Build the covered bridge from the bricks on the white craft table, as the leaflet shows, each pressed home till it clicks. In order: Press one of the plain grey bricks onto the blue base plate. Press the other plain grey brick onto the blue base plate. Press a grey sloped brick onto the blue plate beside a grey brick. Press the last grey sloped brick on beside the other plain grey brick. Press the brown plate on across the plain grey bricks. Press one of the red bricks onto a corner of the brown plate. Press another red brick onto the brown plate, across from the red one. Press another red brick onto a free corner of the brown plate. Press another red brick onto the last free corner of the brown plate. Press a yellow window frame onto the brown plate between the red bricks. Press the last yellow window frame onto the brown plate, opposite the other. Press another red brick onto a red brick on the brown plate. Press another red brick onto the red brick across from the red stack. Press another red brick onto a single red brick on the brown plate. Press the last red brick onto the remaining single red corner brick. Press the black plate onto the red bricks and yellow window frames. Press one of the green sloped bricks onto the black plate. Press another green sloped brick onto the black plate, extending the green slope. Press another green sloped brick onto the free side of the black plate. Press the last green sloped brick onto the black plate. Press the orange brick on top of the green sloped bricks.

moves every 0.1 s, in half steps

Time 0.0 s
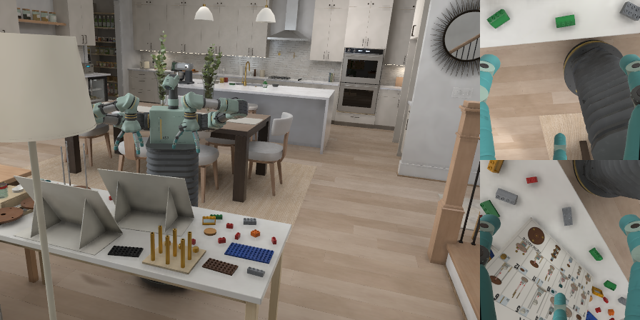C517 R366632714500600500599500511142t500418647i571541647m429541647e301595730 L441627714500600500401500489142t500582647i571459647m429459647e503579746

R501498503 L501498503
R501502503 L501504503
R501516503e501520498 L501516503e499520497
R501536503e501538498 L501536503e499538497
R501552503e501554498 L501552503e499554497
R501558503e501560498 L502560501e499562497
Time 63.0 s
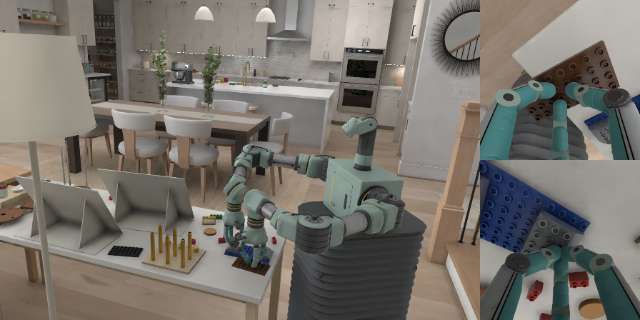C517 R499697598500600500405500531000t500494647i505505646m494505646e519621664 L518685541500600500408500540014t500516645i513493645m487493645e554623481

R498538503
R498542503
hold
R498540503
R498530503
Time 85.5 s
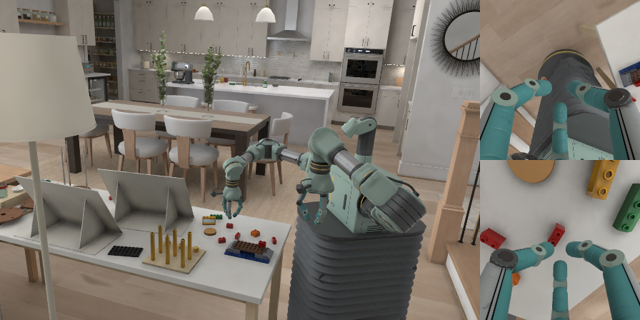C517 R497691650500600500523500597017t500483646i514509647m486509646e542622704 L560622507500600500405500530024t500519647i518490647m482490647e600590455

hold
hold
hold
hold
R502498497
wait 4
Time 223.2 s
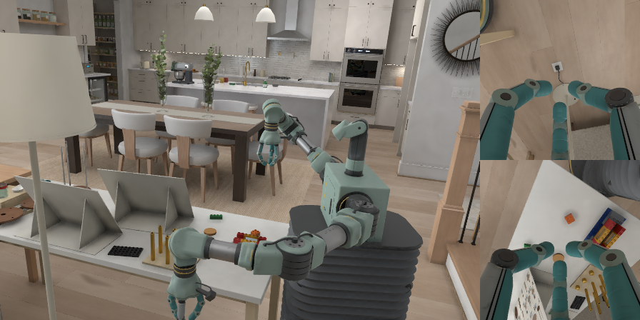C517 R537622644500600500467500406018t500483647i515508647m485508647e567592700 L466683464500600500493500400023t500520646i517490647m483490647e536625454

hold
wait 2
B500501499
B499505495
L503496499 B498510490
R502496497 B497516484
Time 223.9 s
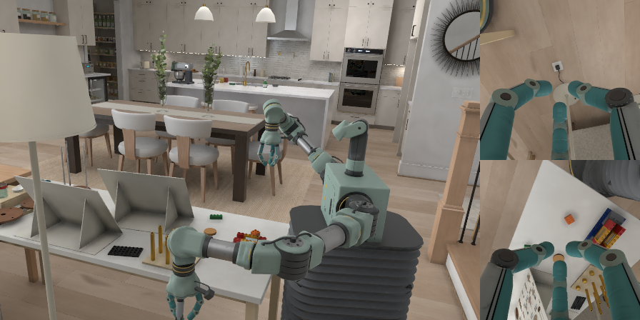C517 R538622644500600500466500406018t500483647i515508647m485508647e569592699 L465682465500600499492499400023t500520646i517490647m483490647e535625453

B496521478
B495527473
B495532468
B495537462
B494542457
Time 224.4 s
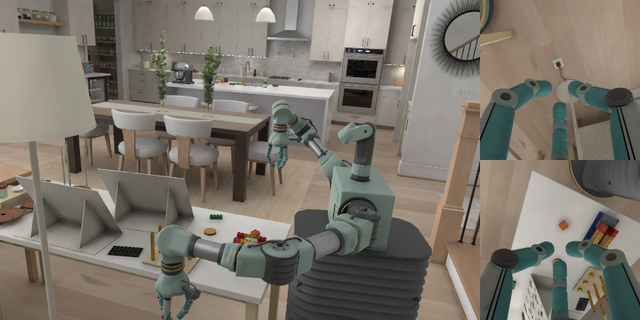C517 R546622638500600500458500409018t500483647i515508647m485508647e584592688 L457682465500600499483499401023t500520646i517490647m483490647e524625447

B493547453
B492551449
B492555444
B492559440
B492563436
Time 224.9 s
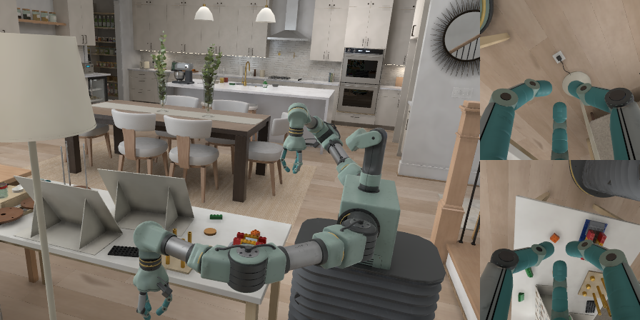C517 R562622621500600500440500420018t500483647i515508647m485508647e608592665 L440682470500600499463499407023t500520646i517490647m483490647e504625439

B492566433
B491569430
B491571428
B491573426
B491575424
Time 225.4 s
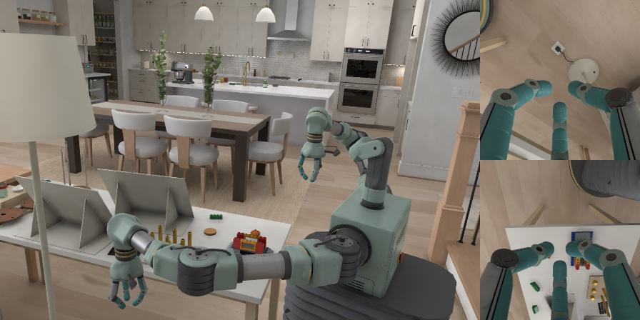C517 R576622596500600500422500438018t500483647i515508647m485508647e632592628 L420682481500600500441499419023t500520646i517490647m483490647e474625436

B491576423
B491577422
B491578422
B491578421
B491577421
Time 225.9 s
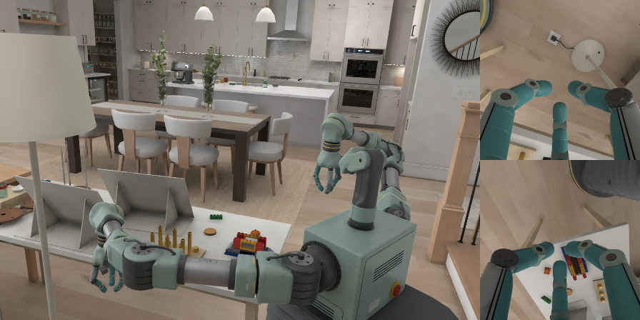C517 R584622566500600500408500462018t500483647i515508647m485508647e646592580 L403682499500600500421499439023t500520646i517490647m483490647e442625440

B491576422
B491575424
B491574425
B491572427
B491570429
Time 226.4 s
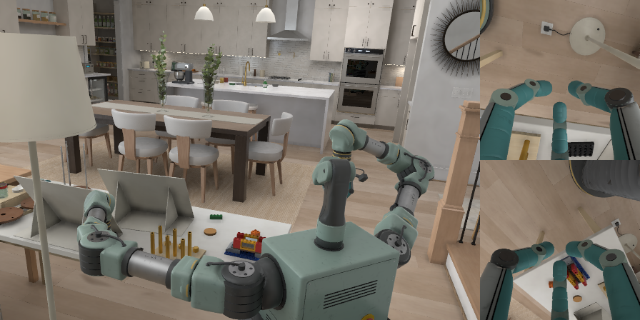C517 R584622538500600500401500486018t500483647i515508647m485508647e648592532 L392682518500600500408500460023t500520646i517490647m483490647e413625453

B491567432
B491564435
B492560439
B492557443
B493553447
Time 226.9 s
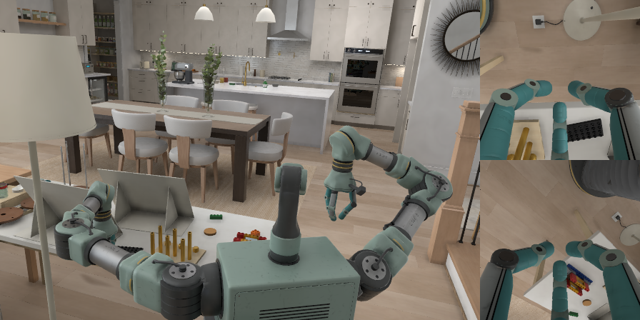C517 R577622510500600500401500512018t500483647i515508647m485508647e638592493 L386682540500600500401500485023t500520646i517490647m483490647e391625470

B493549451
B494544455
B494539460
B495534465
B495529470
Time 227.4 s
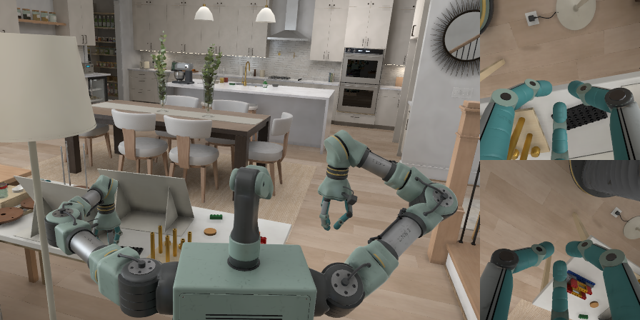C517 R569622495500600500404500527018t500483647i515508647m485508647e627592468 L385682554500600500400500501023t500520646i517490647m483490647e379625484

B496523476
B497518482
B498512487
B498507492
hold
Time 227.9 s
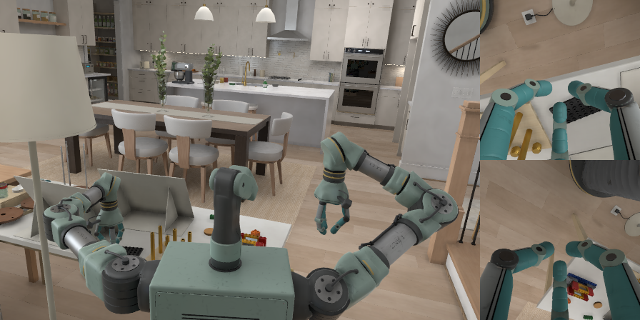C517 R565622489500600500406500533018t500483647i515508647m485508647e622592458 L385683560500600500400500507023t500520646i517490647m483490647e376625490

hold
hold
L501498498
hold
hold
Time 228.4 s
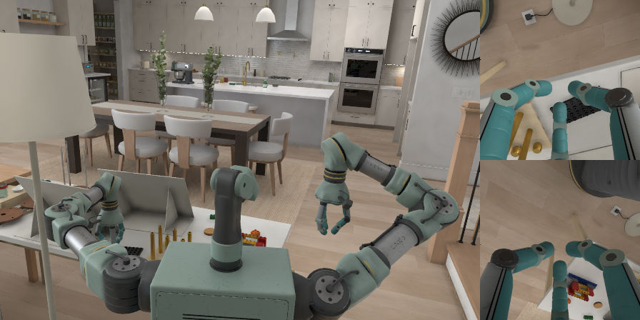C517 R566622489500600500406500533018t500483647i515508647m485508647e622592458 L385682560500600500400500507023t500520646i517490647m483490647e375625489

hold
hold
B503500500
B512498499
B525496498
B537493497
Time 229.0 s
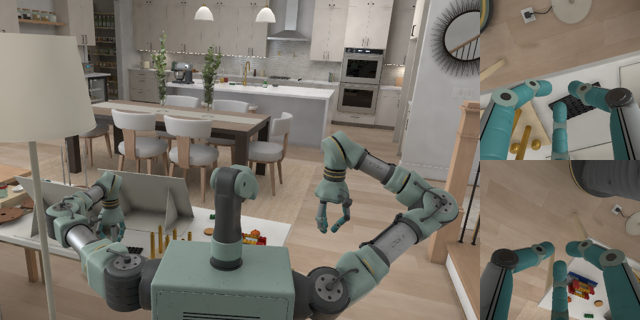C517 R566621492500600501406500533018t500483647i515508647m485508647e623592463 L386682563500600501400500507023t500520646i517490647m483490647e377625495

B544492497
B545492496
B541493497
B531495497
B517497499
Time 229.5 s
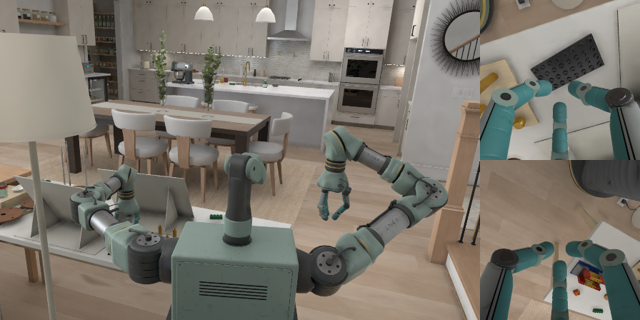C517 R573622514500600500406500534018t500483647i515508647m485508647e628592482 L394683587499600500400499508023t500520646i517490647m483490647e382625516

hold
hold
hold
hold
hold
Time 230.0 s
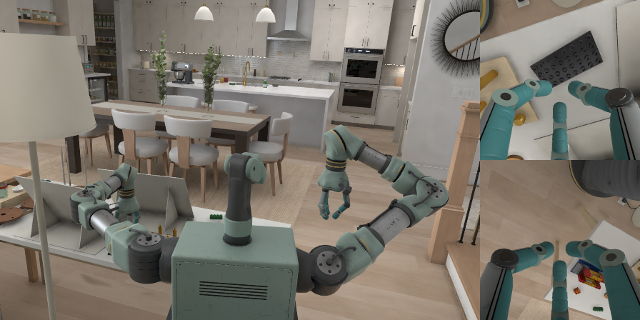C517 R573621513500600500406500534018t500483647i515508647m485508647e629592483 L393682587500600500400500508023t500520646i517490647m483490647e383625517

hold
hold
hold
R500498496 L494526494
L491556492501498498500
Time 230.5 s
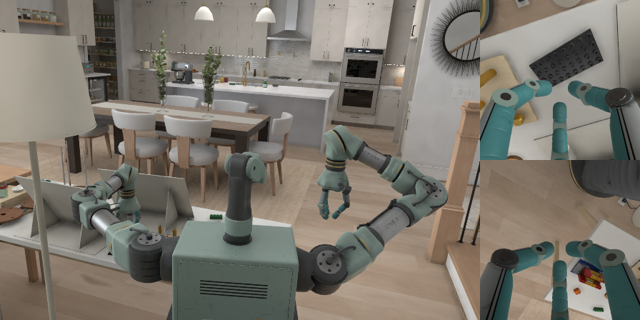C517 R573622514500600500406500534018t500483647i515508647m485508647e629592483 L394683587500600500400499509023t500520646i517490647m483490647e383625518

L486574492
L486570492
L491546492
hold
hold
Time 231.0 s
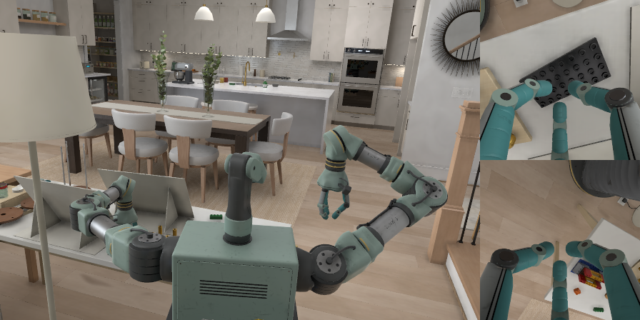C517 R573622514500600500406500534018t500483647i515508647m485508647e629592483 L391695586500600500400500508023t500520646i517490647m483490647e381632516

L501500498
hold
hold
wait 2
L498516499
L498532499499500502500
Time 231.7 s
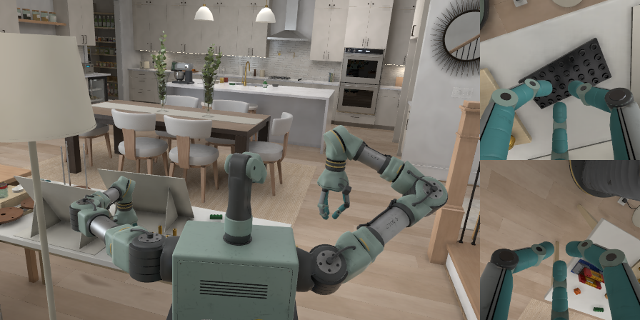C517 R573622514500600500406500534018t500483647i515508647m485508647e629592483 L391695586500600500400500508023t500520646i517490647m483490647e382632516

L500544500
L500540500
L500528500
hold
hold
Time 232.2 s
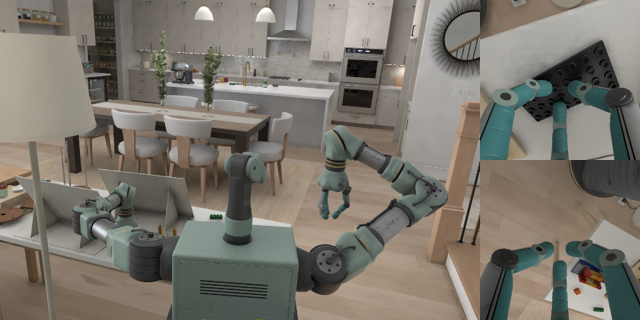C517 R573622514500600500406500534018t500483647i515508647m485508647e629592483 L391702587500600500400500508023t500520646i517490647m483490647e383636517

hold
hold
Lt500496500i497501500m503502500
Lt500496499i495502498m504503498
Lt500492497i490506496m510506496
Lt500494497i492505496m508505496
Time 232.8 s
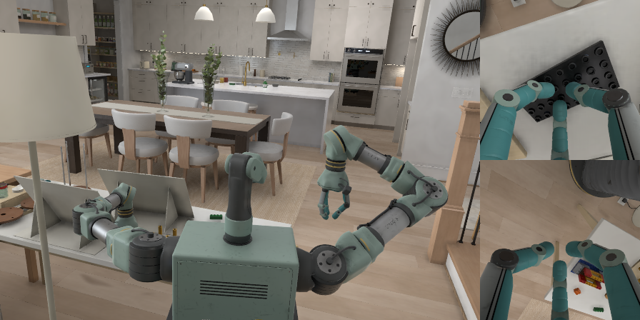C517 R573622514500600500406500534018t500483647i515508647m485508647e629592483 L391702587500600500400500507016t500517646i514492646m487492645e383636517

Lt500496499i495503498m505503498
Li495503498m505503498
Lt500495498i494504497m506503497
Lt500494497i493504496m507504496
L499500497i492505496m508505496
L499490497t500493496i491506495m509505495
L499478497t500492496i490506494m510506494
L499466497
L502456497
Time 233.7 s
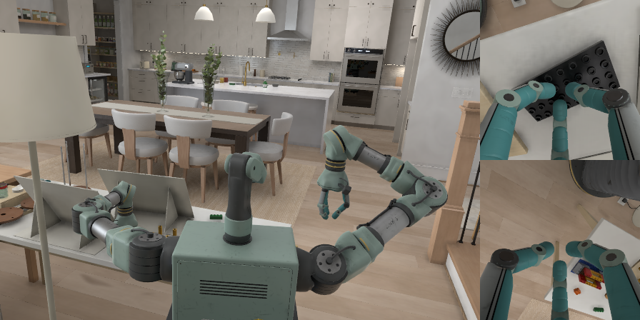C517 R573622514500600500406500534018t500483647i515508647m485508647e629592483 L391700587500600500400500507014t500516646i513493645m487493645e383635517

L504450498
L503446499
L504442500
L504440500500502500500
L504440500
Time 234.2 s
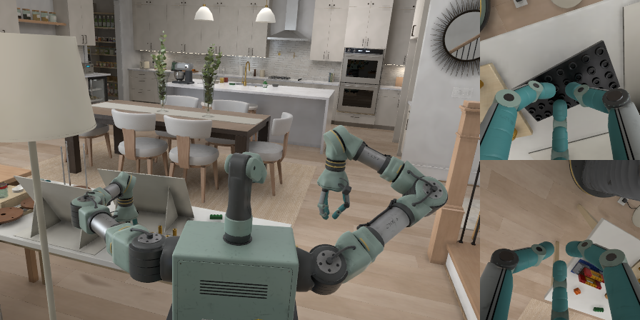C517 R573622514500600500406500534018t500483647i515508647m485508647e629592483 L392690587500600500400500508014t500516646i513493645m487493645e382629517

L504442500
L504456500
hold
hold
hold
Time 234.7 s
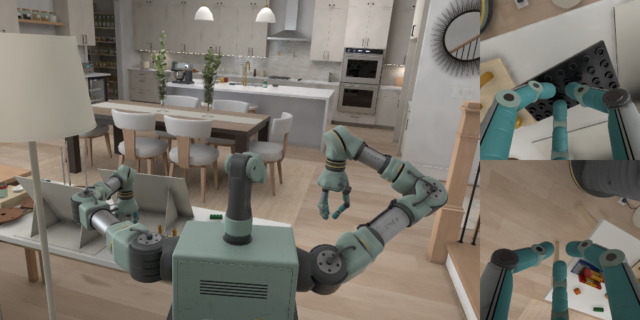C517 R573622514500600500406500534018t500483647i515508647m485508647e629592483 L392684587500600500400500509014t500516646i513493645m487493645e383626517

hold
B499500500
B491502500
B476504500
L498494492501500498500 B460507501
B451508501
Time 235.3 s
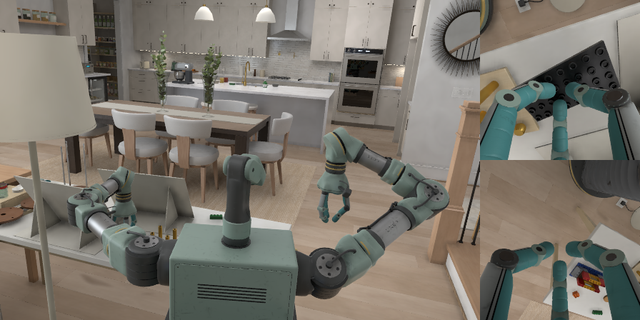C517 R572622507500600499406500534018t500483647i515508647m485508647e627592474 L390684580499600499400500508014t500516646i513493645m487493645e380625508

B452509501
B461507500
B477504500
hold
hold
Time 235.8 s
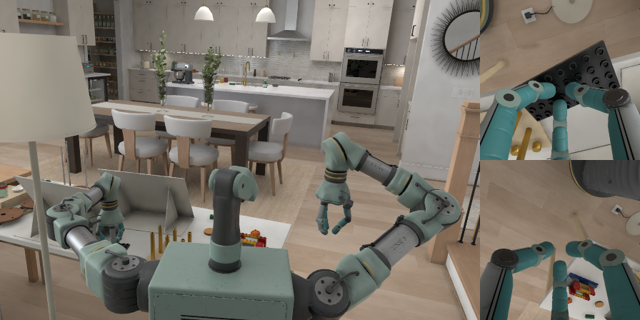C517 R566621489500600500406500534018t500483647i515508647m485508647e622592459 L385683562501600500400500508014t500516646i513493645m487493645e377626493

hold
hold
R498492485
hold
hold
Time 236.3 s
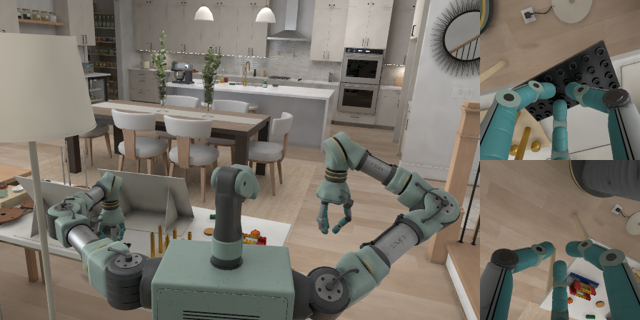C517 R567622490500600500406500534018t500483647i515508647m485508647e623592459 L386683562500600500400500508014t500516646i513493645m487493645e376626492

hold
hold
hold
hold
hold
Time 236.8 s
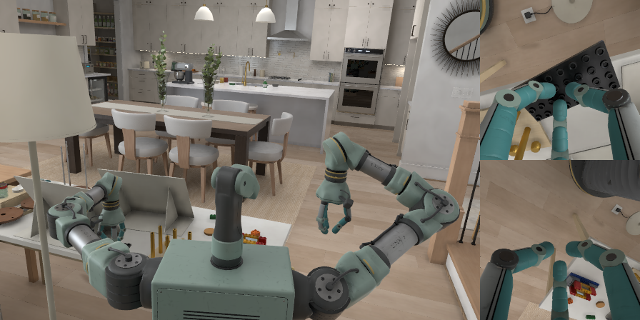C517 R567622490500600500406500534018t500483647i515508647m485508647e623592459 L386684563500600500400500508014t500516646i513493645m487493645e376626493

hold
L521470480500496500500
R501496498 L543442461500490500500
L568408436500482500500
L580388420502476501500
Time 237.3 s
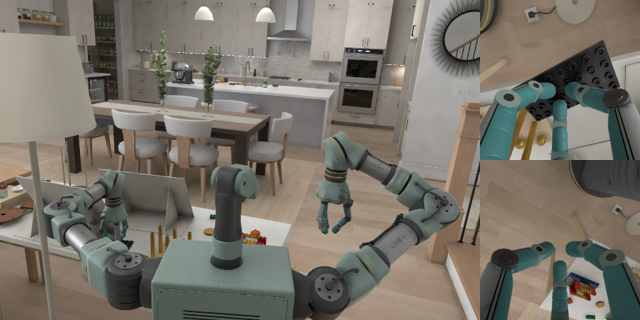C517 R567622490500600500406500534018t500483647i515508647m485508647e623592459 L391677559500600500400500504014t500516646i513493645m487493645e374623490

L589376412500470500500
L593372409500466500500
L595372410497462501500
L595372410497460501500
L596372409498460499500
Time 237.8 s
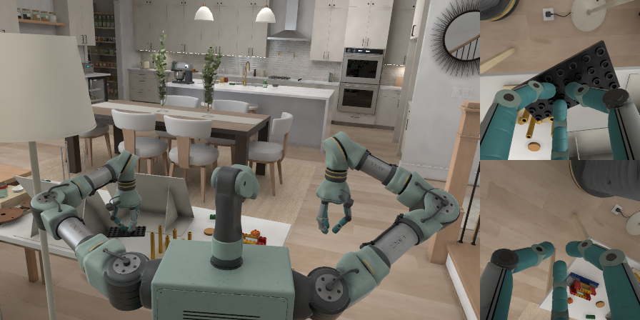C517 R567622490500600500406500534018t500483647i515508647m485508647e623592459 L408654542500600500402500482014t500516646i513493645m487493645e371612485

L596370409498462499500
L594372408498464499500
L592374411498468499500e536416506
L585386419500474500500e538412500
L571402431500480500500e536420499
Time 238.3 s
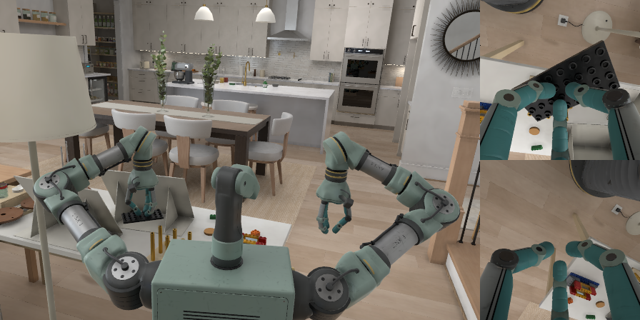C517 R567622490500600500406500534018t500483647i515508647m485508647e623592459 L426630526500600501408500460014t500516646i513493645m487493645e376598485

L548434452e527446498
L527462472
L510484487
L501494494498498499500
hold
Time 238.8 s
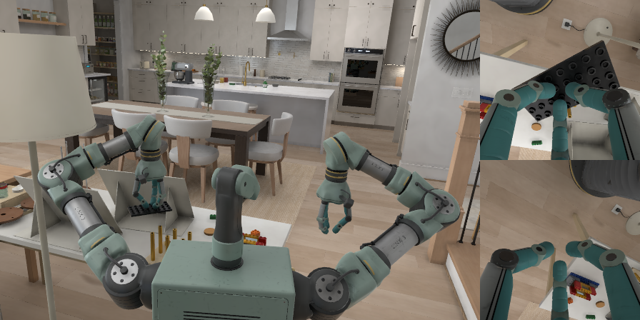C517 R567622490500600500406500534018t500483647i515508647m485508647e622592459 L432622520500600500411500455014t500516646i513493645m487493645e379591485

L499498497
hold
hold
hold
R498498496 L498500499
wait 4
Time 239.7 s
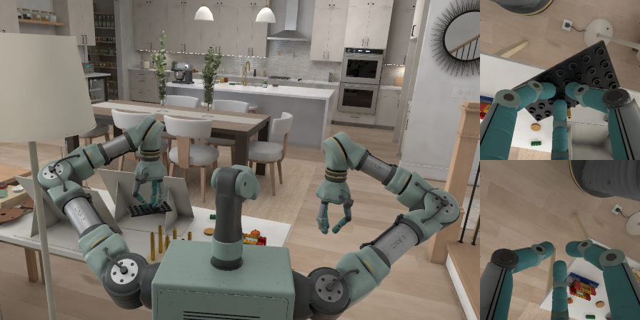C517 R567622490500600500406500534018t500483647i515508647m485508647e622592459 L432622520500600500411500454014t500516646i513493645m487493645e379592485

B501498500
B503492502
B507484504
B511474507
B515466509
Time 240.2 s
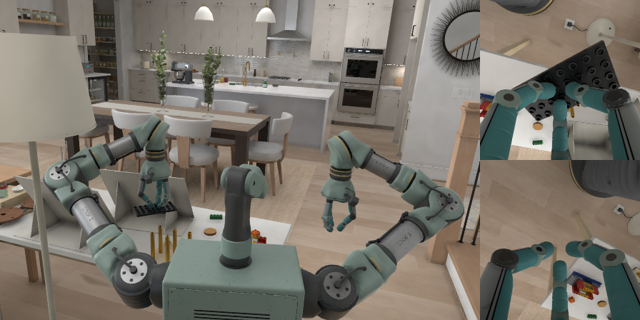C517 R573621493501600500405500533018t500483647i515508647m485508647e628592462 L438622522500600500412500453014t500516646i513493645m487493645e384592486

L509496501 B518458511
B520451512
B523445513
B525441515
B527438516
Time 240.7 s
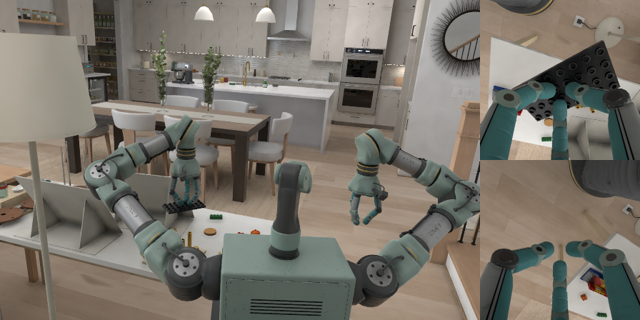C517 R597621507500600500404500528018t500483647i515508647m485508647e652592478 L461622529500600500414500449014t500516646i513493645m487493645e407592490

B528435517
B529433517
B529433517
R501498498 B528434516
B527437516
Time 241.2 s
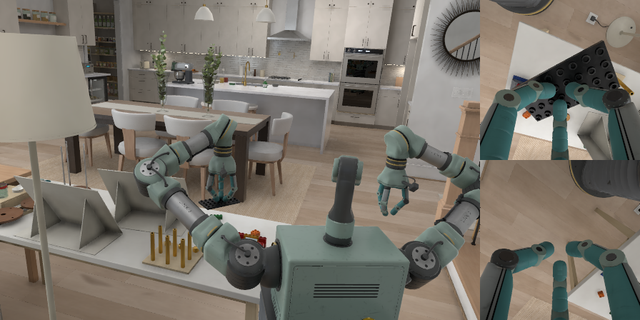C517 R627622527500600500403500522018t500483647i515508647m485508647e683592500 L490622540500600500417500444014t500516646i513493645m487493645e438592498

B526441515
B524446514
B521451512
B518457511
B514465509
